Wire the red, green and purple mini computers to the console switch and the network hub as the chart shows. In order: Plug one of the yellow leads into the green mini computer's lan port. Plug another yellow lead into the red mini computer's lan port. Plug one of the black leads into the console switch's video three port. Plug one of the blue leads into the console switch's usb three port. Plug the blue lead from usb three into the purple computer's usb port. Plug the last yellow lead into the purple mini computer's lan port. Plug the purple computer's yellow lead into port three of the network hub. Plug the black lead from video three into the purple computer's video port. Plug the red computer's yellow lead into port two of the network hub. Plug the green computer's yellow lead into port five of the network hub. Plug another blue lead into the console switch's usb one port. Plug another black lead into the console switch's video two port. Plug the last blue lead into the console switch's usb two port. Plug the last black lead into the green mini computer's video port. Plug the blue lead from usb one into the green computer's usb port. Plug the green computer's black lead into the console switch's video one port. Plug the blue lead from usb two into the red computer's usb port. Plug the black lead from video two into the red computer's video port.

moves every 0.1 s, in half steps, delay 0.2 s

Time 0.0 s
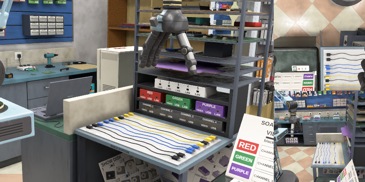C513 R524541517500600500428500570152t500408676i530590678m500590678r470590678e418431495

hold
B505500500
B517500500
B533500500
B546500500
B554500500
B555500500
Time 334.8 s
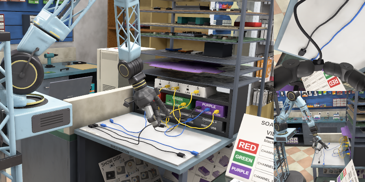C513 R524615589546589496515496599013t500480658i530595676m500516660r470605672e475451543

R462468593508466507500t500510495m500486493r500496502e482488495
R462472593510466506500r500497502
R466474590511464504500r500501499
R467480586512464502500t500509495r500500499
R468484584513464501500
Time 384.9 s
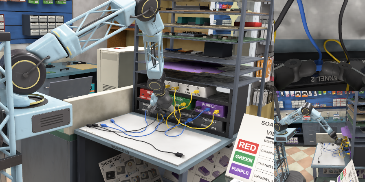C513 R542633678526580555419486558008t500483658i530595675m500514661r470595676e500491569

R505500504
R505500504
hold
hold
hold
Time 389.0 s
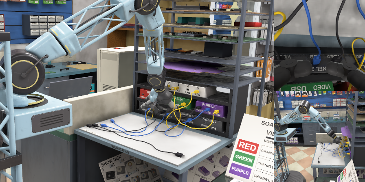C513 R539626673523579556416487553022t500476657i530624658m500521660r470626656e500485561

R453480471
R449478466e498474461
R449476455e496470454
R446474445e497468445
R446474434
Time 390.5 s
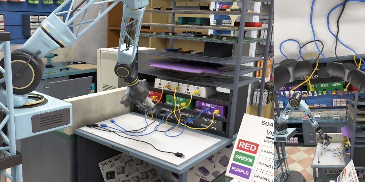C513 R514615631542584535443494582022t500476658i530624658m500521660r470625657e490463541

R520506448496536500500
R524506447497536501500
R530508445497538501500
R533510442499536502500
R531512441501536503500
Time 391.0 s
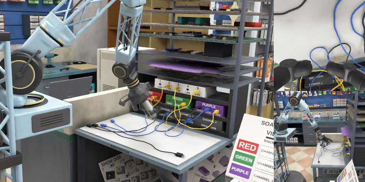C513 R520617617549585518472496596022t500476658i530624658m500521660r470625657e488461541

R532512439502536501500
R532514437502536501500e516510480
R533516436503534499500e519514477
R532516433503536499500
R530520432503536499500
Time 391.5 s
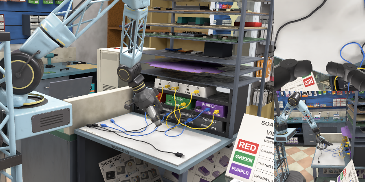C513 R527620602551586505501493600022t500476658i530624658m500521660r470625657e491462538

R528522432503534497500
R527526429503532497500
R527528429503532497500
R525532435503528497500e531528475
R525534441501522496500
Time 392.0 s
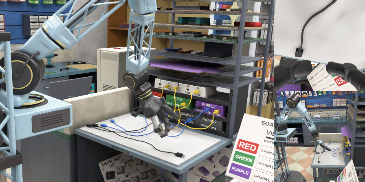C513 R536627582552585491534489594022t500476658i530624658m500521660r470625657e497467531

R523532451501512496500
R518528464
R512516481
hold
hold
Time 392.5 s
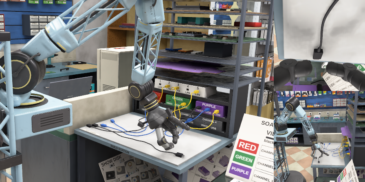C513 R541634570553584487543487589022t500476658i530624658m500521660r470625657e503473526

hold
hold
R499510502500494500500
R499520504500488500500
R498528506500484500500
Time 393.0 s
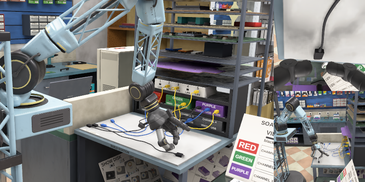C513 R541634571553584487542487590022t500476658i530624658m500521660r470625657e503473526

R498526506500484500500
R502524501
R508520497
R512516496
R512512496
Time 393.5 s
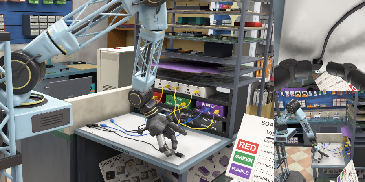C513 R542641571554584493533487594022t500476658i530624658m500521660r470625657e507479526

R512506496
R510502495
Rt500500501
hold
Rt500501501m500498500
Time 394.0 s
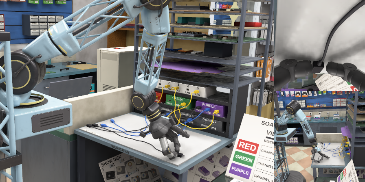C513 R544643571554584493533487594022t500477657i530624658m500521660r470625657e508481525

Rt500504501m500495500
Rm500495500
Rt500504500m500495500
Rt500499500m500499499
Rt500501499i500498501m500497498r500498502
R502502501i500496503r500495504
Rt500502499i500495504m500496498r500494505
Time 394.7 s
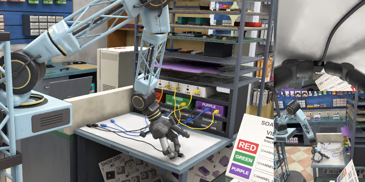C513 R544643570554584493533487594016t500479658i530624658m500518661r470625657e508481525

Ri500498502m500497499r500495504
Rr500494505
Ri500501499r500494505
R500498500t500503499m500496499r500495503
R500486500r500499500
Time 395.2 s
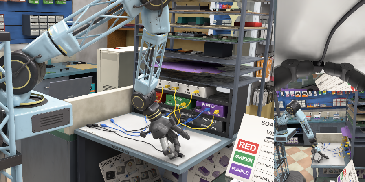C513 R544643571554584493533487594015t500479658i530617664m500517660r470617663e508481525

R497470497m500496498
R491454495t500504498m500495498r500498501
R484446492497498501500i500500499r500493505
R474442490487492506500t500504498i500498501m500494497r500492505e448440506
R465440491477486509500i500497502r500492505
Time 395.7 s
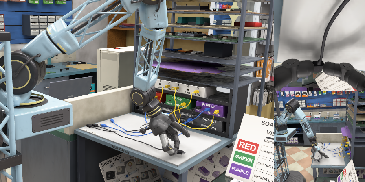C513 R544637570554584493533487594013t500480658i530613666m500516660r470614665e505475524

R461442500475482510500t500505498m500492496r500492505
R460446510475480510500i500501499m500491496r500492505
R460448526477476509500t500506497m500490495r500492504
R462448543479472509500t500507497i500503498m500489495r500495502
R464448561485470507500t500508496i500505496m500488494
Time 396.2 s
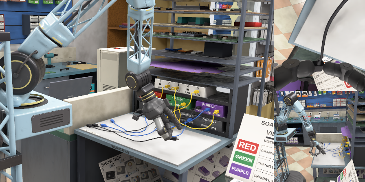C513 R534621569550585485518507598013t500480658i530605672m500516660r470601674e487457530

R470450574491468507500i500506496m500487494r500501500e460470515
R474452584498468506500t500509496m500486493r500501500e467476507
R481456589503468503500t500509495e471480504
R482460592506468500500t500510495i500504497m500485492r500498501e474484505
R483464594509468499500
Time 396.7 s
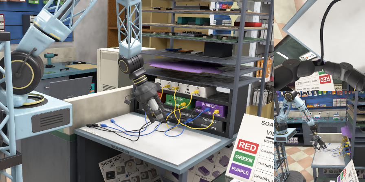C513 R525608587549587491490516598013t500480658i530605672m500516661r470598675e476450534

R485466595511468498500
R487470596513468499500i500503498r500497501
R488476594515468499500
R487480591516468498500
R486484587516468498500e514510497
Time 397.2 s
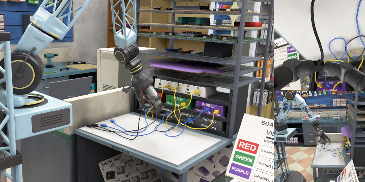C513 R521599613550586512462508592013t500481658i530604673m500516661r470596676e472447536

R483490583516468498500
R483498579515466499500
R482504575515466501500
R481510568512466502500
R482518557511468504500
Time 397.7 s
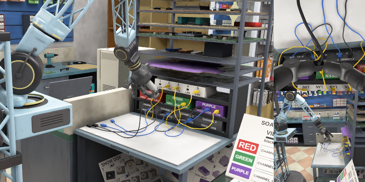C513 R517596635544582537437499578013t500481658i530604673m500516661r470594676e478451537

R488524547509472505500
R501526541506476507500
R522528545
R539528554504494501500
R551530558
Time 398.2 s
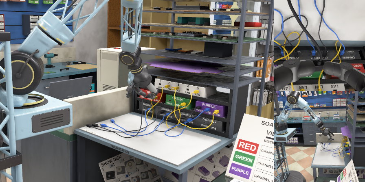C513 R514601648531581550421492561013t500481658i530604673m500516661r470594676e486458538

R553528559
R549526557
R547524556
R543524549
R539520543
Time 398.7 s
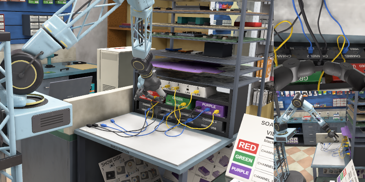C513 R527609665528580552419490558013t500481658i530604673m500516661r470594676e492469553

R530514535
R521510529
R517508522
R519506518t500506497m500488494
R514502509t500504498m500492496r500499500
